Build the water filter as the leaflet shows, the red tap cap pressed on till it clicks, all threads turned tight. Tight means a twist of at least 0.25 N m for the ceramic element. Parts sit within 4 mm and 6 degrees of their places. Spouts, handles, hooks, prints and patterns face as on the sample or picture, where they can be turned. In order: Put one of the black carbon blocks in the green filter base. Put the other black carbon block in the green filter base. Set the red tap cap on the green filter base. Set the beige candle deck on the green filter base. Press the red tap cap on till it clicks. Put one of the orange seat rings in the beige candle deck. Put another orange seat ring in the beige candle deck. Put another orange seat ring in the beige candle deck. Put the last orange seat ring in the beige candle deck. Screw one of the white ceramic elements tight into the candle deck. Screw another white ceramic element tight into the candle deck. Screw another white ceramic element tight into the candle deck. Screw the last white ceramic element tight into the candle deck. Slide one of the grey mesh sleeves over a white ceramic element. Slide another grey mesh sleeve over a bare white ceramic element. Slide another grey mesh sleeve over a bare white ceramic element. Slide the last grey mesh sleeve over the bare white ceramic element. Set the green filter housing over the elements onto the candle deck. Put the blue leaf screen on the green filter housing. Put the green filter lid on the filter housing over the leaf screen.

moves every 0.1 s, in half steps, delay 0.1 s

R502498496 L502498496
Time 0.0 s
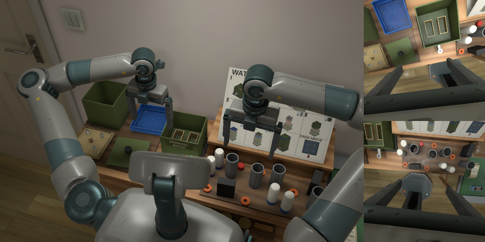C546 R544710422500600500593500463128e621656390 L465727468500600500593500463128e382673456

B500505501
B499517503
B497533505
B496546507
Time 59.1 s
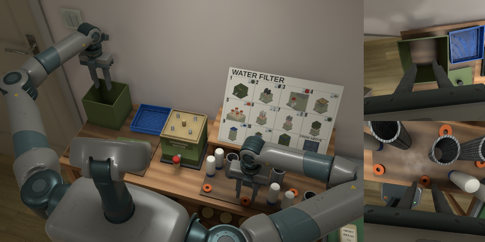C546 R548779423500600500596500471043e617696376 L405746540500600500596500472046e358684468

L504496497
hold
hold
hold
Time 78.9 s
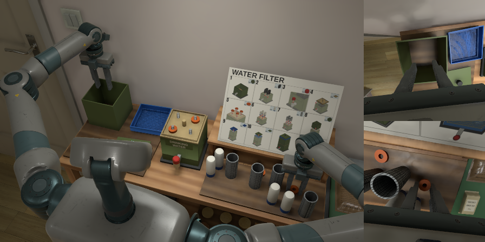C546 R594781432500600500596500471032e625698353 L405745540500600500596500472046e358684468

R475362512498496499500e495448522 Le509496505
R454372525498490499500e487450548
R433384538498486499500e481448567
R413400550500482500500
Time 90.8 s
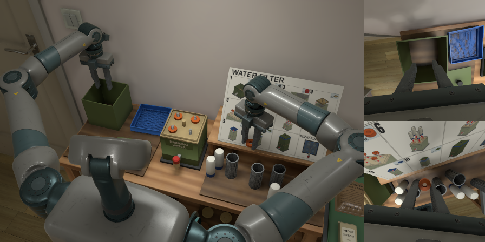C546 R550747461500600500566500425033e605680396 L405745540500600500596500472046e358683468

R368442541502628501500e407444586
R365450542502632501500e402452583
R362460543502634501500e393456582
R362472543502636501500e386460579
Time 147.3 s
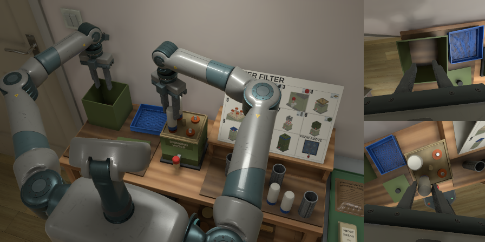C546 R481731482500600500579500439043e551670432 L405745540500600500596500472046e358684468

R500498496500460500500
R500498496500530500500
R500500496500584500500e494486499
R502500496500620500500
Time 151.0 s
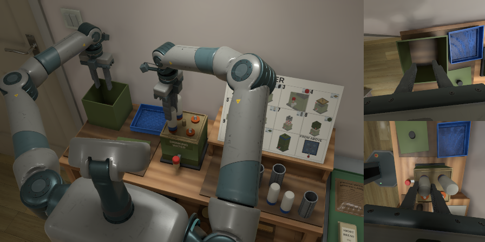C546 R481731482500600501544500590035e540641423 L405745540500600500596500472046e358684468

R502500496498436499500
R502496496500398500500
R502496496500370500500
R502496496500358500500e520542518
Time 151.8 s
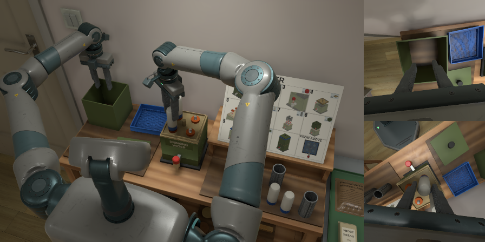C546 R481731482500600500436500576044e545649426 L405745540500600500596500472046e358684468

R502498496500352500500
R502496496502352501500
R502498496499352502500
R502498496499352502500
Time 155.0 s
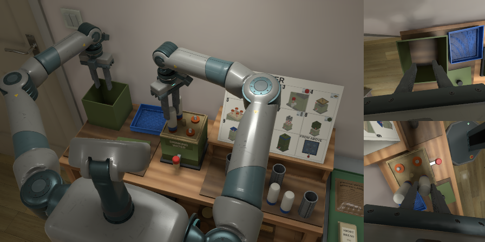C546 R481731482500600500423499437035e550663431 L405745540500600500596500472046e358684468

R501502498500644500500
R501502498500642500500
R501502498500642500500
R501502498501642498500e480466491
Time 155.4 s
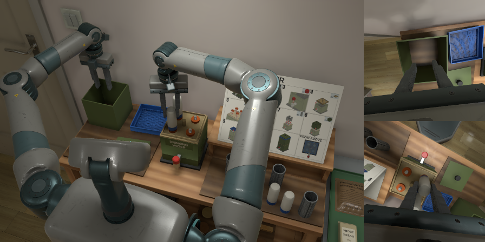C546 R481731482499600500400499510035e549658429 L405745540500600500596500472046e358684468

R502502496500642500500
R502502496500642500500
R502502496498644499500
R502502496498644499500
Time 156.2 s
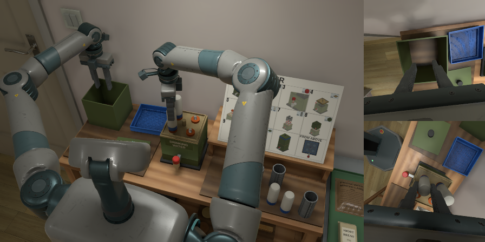C546 R481731482500600500508500600035e543646425 L405745540500600500596500472046e358684468

R502502496500564500500
hold
hold
hold
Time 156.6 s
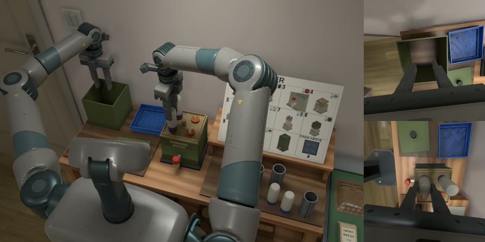C546 R481731482500600501542500591035e541642423 L405745540500600500596500472046e358684468

hold
hold
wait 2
R502502496498490499510
R502502496498474499509
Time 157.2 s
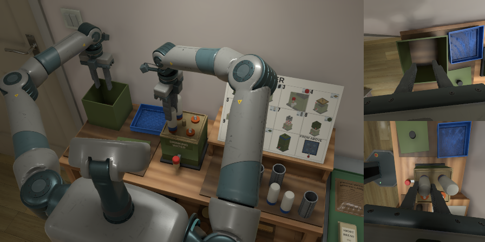C546 R481731482500600501543500590035e541642423 L405745540500600500596500472046e358684468

R502500496500436500500
R502496496500398500500
R502496496500372500500
R502496496500358500500e517542519
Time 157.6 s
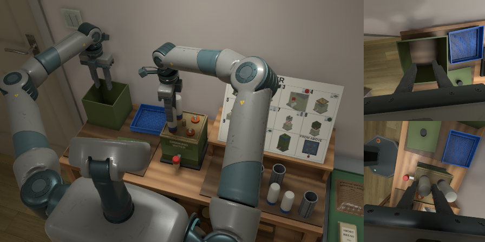C546 R481732482500600500509500600044e542644424 L405745540500600500596500472046e358684468

R501496498500354500500
R499496497502352501500
R500498496502352501500
R502498496502352501500
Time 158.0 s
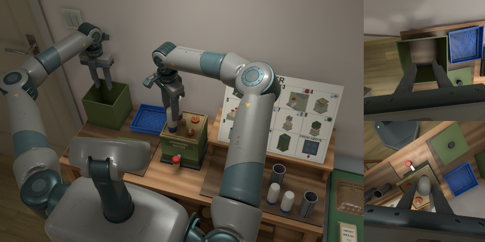C546 R481731482500600500435500576044e545650427 L405745540500600500596500472046e358684468

R502498496500352500500
R502496496500352500500
R501498498500352500500
R501498498500352500500
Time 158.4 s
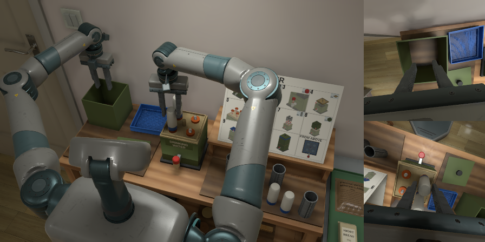C546 R481731482500600500400500505044e548657429 L405745540500600500596500472046e358684468

R502498496500352500500
R502498496500352500500e501532510
R502498496500352500500
R502498496500350500500
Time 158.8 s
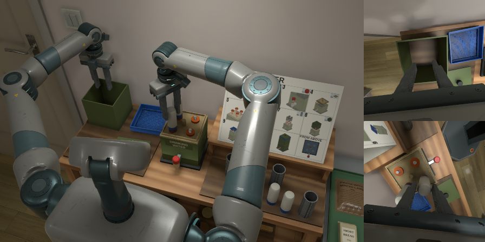C546 R481731482500600500427500431044e550662430 L405745540500600500596500472046e358684468

R500498496499350502500
R502498496500352500500
R502500496500352500500
R502498496500352500500
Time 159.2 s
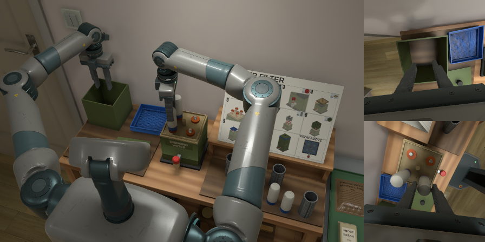C546 R481731482500600500500500400044e550667431 L405745540500600500596500472046e358684468

R502498496500352500500
R501498498500352500500
R501498498500352500500e494520506
R500498496500360500489
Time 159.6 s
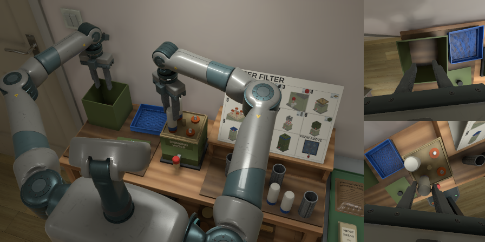C546 R481731482500600500572500431044e551671432 L405745540500600500596500472046e358684468

R502498496500402500500
R502498496500456500500
R502498496500528500500
R502500496500584500500
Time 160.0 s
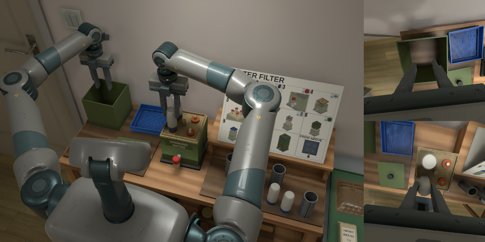C546 R481731482500600500596500473035e551673433 L405745540500600500596500472046e358684468

R502500496500620500500
R502500496500636500500
R502500496500640500500
R502500496500642500500e492478498
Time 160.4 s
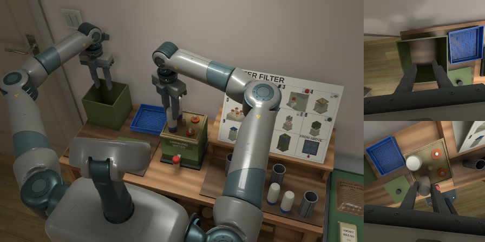C546 R481731482500600500563500423035e551671432 L405745540500600500596500472046e358684468

R502502496500642500500
R502502496500644500500
R501502498498644499500
R501502498498644499500
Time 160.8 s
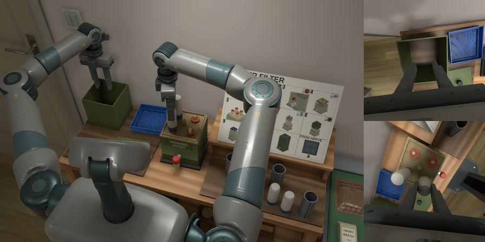C546 R481731482500600500491500400035e551667432 L405745540500600500596500472046e358684468

R501502498500642500500
R502502496500642500500
R502502496500642500500e489474496
R502502496500644500500
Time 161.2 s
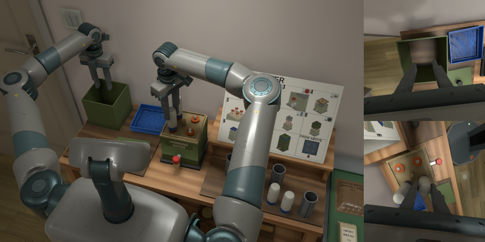C546 R481731482500600500423500436035e550664431 L405745540500600500596500472046e358684468

R502502496500644500500
R502502496500644500500
R501502498500642500500
R501502498500642500500
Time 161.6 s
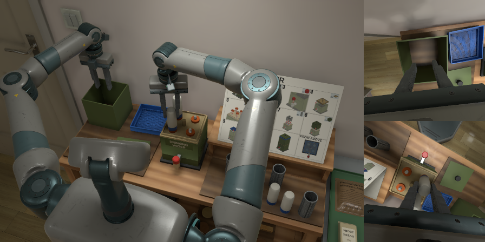C546 R481731482500600500400500509035e549658429 L405745540500600500596500472046e358684468

R501502498500642500500e479468493
R502502496500644500500
R502502496500644500500
R502502496500644500500
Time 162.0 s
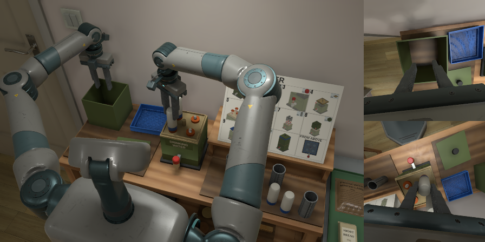C546 R481731482500600500435500576035e547653428 L405745540500600500596500472046e358684468

R502502496500642500500
R502502496500640500493
R502502496500622500500
R502502496500600500500
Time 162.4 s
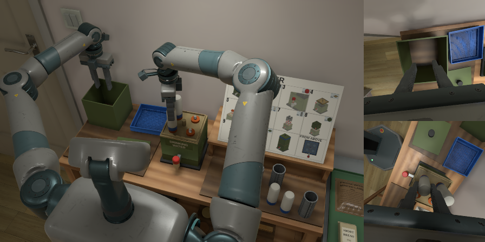C546 R481731482500600500507500600035e544647425 L405745540500600500596500472046e358684468

R502502496500564500500
hold
hold
hold
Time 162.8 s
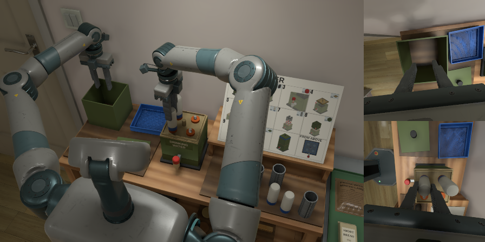C546 R481731482500600501541500591035e541643424 L405745540500600500596500472046e358684468

hold
hold
R502502496500490500510
R502502496500474500509
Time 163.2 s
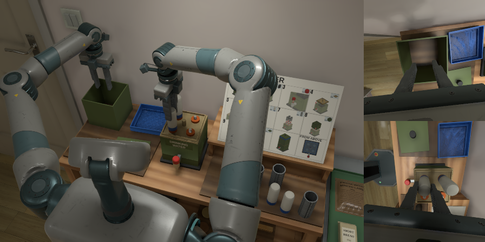C546 R481731482500600500542500591040e541643424 L405745540500600500596500472046e358684468

R502498496500436500500
R500496496500400500500
R500496496500372500500
R502496496500358500500
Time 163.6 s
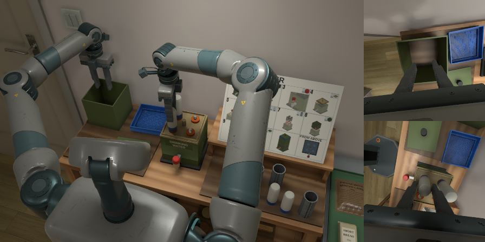C546 R481732482500600500508500600044e543645425 L405745540500600500596500472046e358684468

R501496498500354500500
R501496498500352500500
R501496498500352500500e510540515
R502498496500352500500
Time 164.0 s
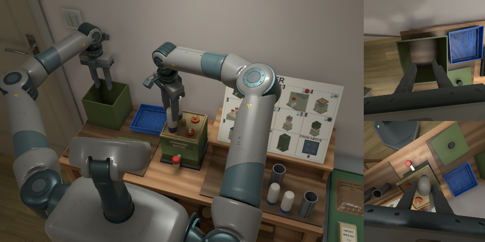C546 R481731482500600500434500575044e546652427 L405745540500600500596500472046e358684468

R502496496500352500500
R500498496499352502500
R502496496499352502500
R502498496499352502500
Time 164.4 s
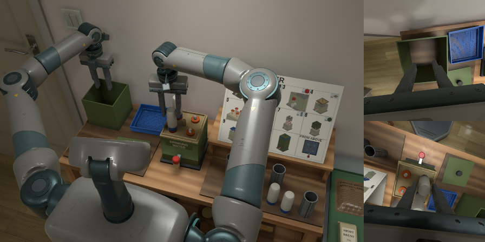C546 R481731482500600500400500505044e548657429 L405745540500600500596500472046e358684468

R502498496502352501500
R502500496502352501500
R500498496502350501500
R502498496500352500500e497528510
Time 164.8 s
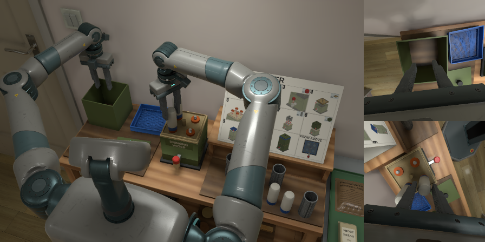C546 R481731482500600500428500431044e550663431 L405745540500600500596500472046e358684468

R501498498500352500500
R502498496500352500500
R502498496500352500500
R502498496500352500500
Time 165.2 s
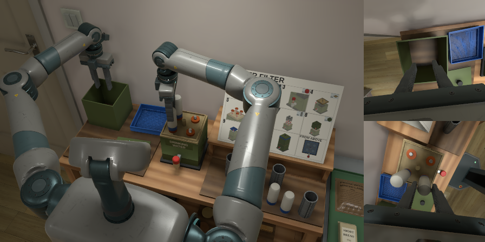C546 R481731482500600500500500400044e550667432 L405745540500600500596500472046e358684468

R502498496500352500500
R501500498500350500500
R501498498500350500500
R500500496500360500489
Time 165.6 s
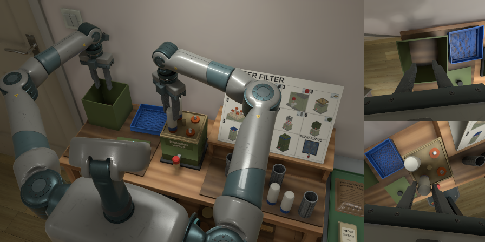C546 R481731482500600500573500432044e551671433 L405745540500600500596500472046e358684468

R502498496500402500500
R502498496500458500500
R502498496500528500500e493490501
R502498496500584500500
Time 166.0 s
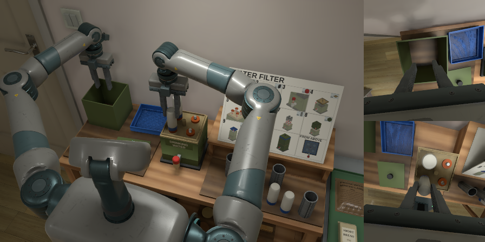C546 R481731482500600500597500474035e551674433 L405745540500600500596500472046e358684468

R502500496500620500500
R502500496500636500500
R502500496500640500500
R502500496500642500500
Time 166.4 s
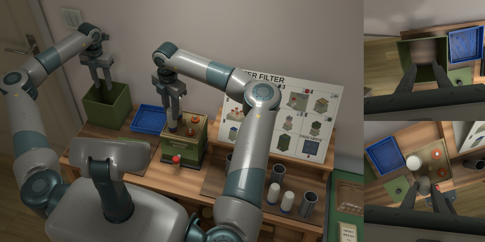C546 R481731482500600500564500423035e551671432 L405745540500600500596500472046e358684468

R502500496500644500500
R502502496500644500500
R502502496500644500500
R501502498500642500500
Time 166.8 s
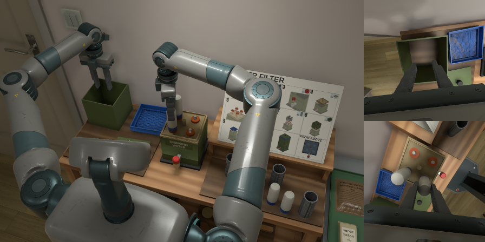C546 R481731482500600500491500400035e551668432 L405745540500600500596500472046e358684468

R501502498500642500500e488476498
R501502498500642500500
R501502498500644500500
R501502498500644500500
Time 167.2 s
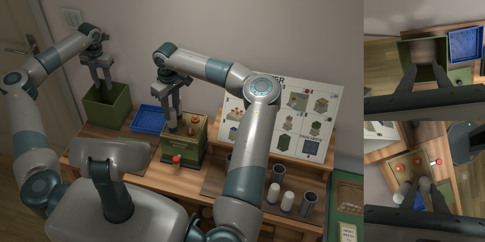C546 R481731482500600500424500435035e550664431 L405745539500600500596500472046e358684468

R502502496500644500500
R502502496500642500500
R502502496500642500500
R502502496500642500500e482466492
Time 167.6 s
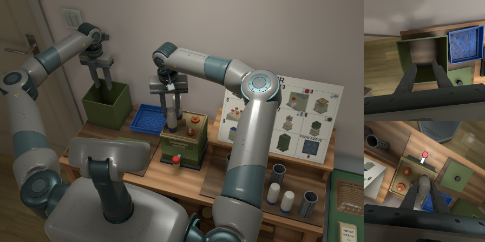C546 R481731482500600500400500508035e549659429 L405745540500600500596500472046e358684468

R501502498500644500500
R501502498500644500500
R501500498500648500500
R501500498500648500500
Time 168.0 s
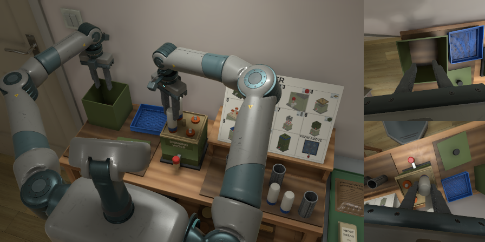C546 R481732482500600500433500574036e547653428 L405745540500600500596500472046e358684468

R501498498500648500506
R501498498500644500492
R501498498500626500500
R501498498501606498500
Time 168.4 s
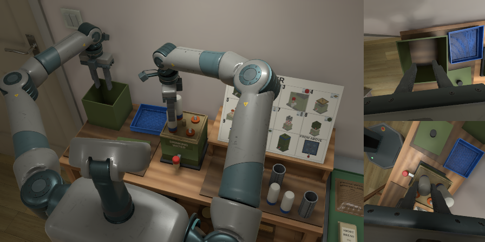C546 R481732482500600500502500600035e544648426 L405745540500600500596500472046e358684468

R501498498500574500500
R501498498500544500500
R504498497500524500504
R504498497
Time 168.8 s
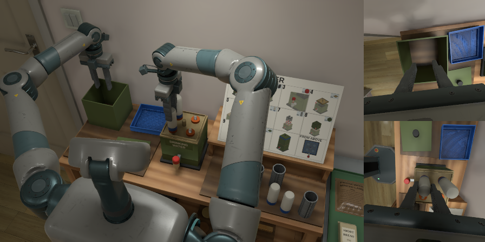C546 R481732482500600500537500593035e542644425 L405745540501600500596500472046e358684468

hold
hold
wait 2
R502498496500506500510
R502498496500506500509
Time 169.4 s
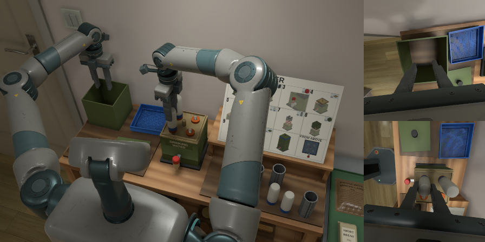C546 R481732482500600500539500592035e542644424 L405745540500600500596500472046e358684468

hold
hold
R500482496
R499454497
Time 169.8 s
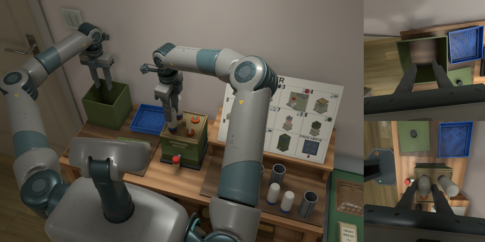C546 R481732482500600500541500591044e542644424 L405745540500600500596500472046e358684468

R515428490500488500500
R541418472500464500500
R572430453500434500500
R597460437500408500500
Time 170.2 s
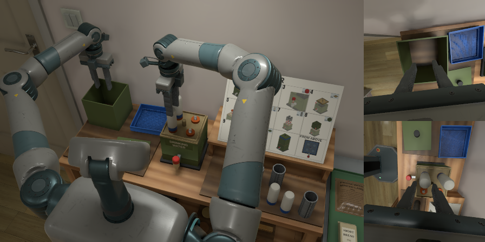C546 R484722480500600500532500595044e543640422 L405746540501600500596499472046e358684468

R615490429500394500500
R620514427500388500500
R619526424500386500500
R618536423498386499500
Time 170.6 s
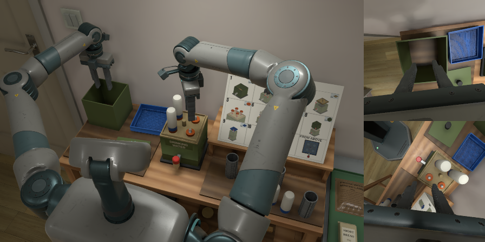C546 R502720470500600501476499597044e563640414 L405745540500600500596500472046e358684468

R615540424498386499500
R615546424498386499500
R616548427500388500500e614564435
R616550427500390500500e608566429
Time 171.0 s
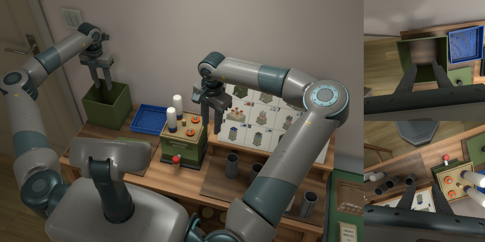C546 R520727458500600500424500565044e583649405 L405745540501600500596499472046e358684468

R616552427500390500500e602566424
R614554426498390499500e596570421
R611556427498390499500e590570415
R611558427498392499500e584572409
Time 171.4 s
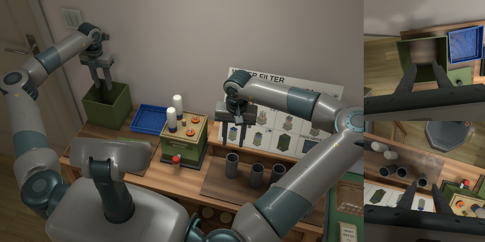C546 R538735447500600501401500510044e600659393 L405745540501600500596499472046e358684468

R610560428500392500500e576570403
R610562428500394500500e569568399
R609564430498394499500e564566396
R608566429498394499500e555564396
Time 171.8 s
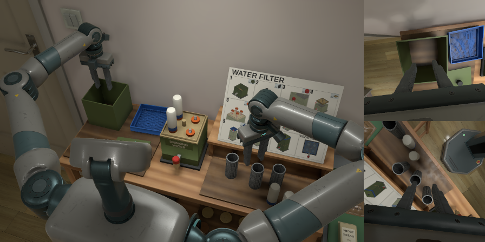C546 R555745436499600500412500453044e614670377 L405745540500600500596500472046e358684468

R599566436498404499500e543556405
R583562445500418500500
R558548461500440500500
R534530475
